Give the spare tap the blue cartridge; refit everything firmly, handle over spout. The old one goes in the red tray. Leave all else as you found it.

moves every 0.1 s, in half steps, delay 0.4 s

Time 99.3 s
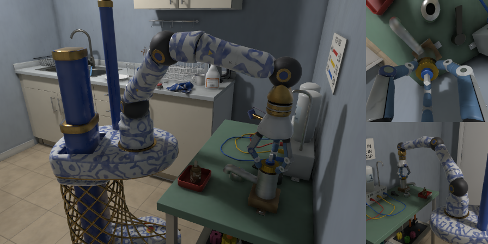C522 R561593397500600500597500478042t500472646i525514646m476516645e489519435

R500496500500608500500e509498513
R500496500500608500500
R500498500500610500500m534474475
R500498500500608500500
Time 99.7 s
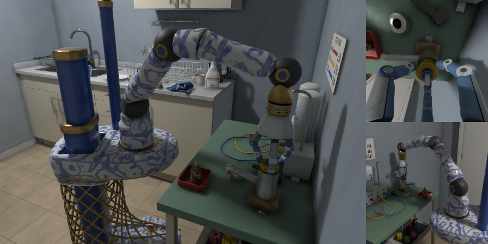C522 R561593397500600500552500415042t500472646i525514646m475516646e492518440

R500496500502608501500
R500496500502604501500i460487476m530470476
R498496499500568500500t500529485i459493476m526465476
Rt500527486i461499479m522460477
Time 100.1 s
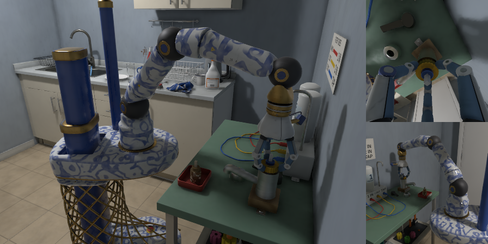C522 R561593397500600500476500403041t500472646i526511646m477518645e494518443

Rt500526488i463505483m518458480
Rt501524489i465508485m515457481
Rt501518493i472506490m518467485
R495496503t500506498i491500497m508490497
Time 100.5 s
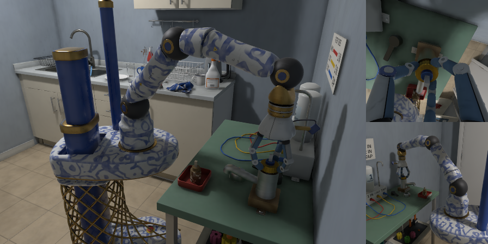C522 R561593396500600500434500425041t500473645i526502644m482526644e496518445

R495498503t500500499i500499500m500501500
Rt500499499i500500499m499501500
R496496501t500501499i498500499m499499500
R498474501500496500500t500501500i498501499m498499500
R497446503500492500500t500498500i500502499m496501500
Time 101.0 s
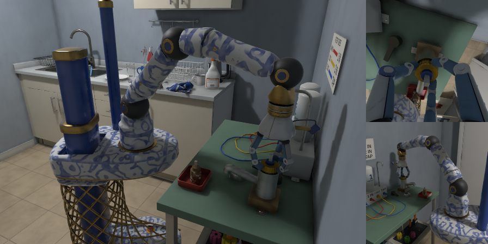C522 R561593396500600500434500425044t500471646i528503645m483527644e496518445

R491426518500486500500t500490500i508509500m487500501e480480511
R481424538500480500500t500487501i510515502m484498502e469468522
R469452564500478500500i508514502m487497502e457454542
R462488583500480500500i503510501m492497501e450450552
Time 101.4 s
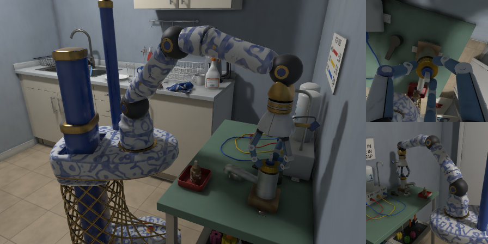C522 R561587397500600500435500424046t500470646i529504644m481527644e495517445

R461522587499480502500m496497500
R462548581501480502500
R469570564502480501500
R476584549502478501500i500501500
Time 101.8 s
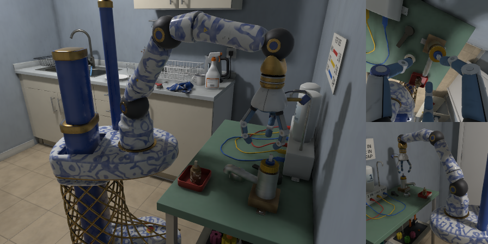C522 R555577409501600500447500415069t500457646i538519646m465524647e486507454

R484594533502478501500m499500500
R492596521500480500500
R495582509500480500500
R497560503500482500500
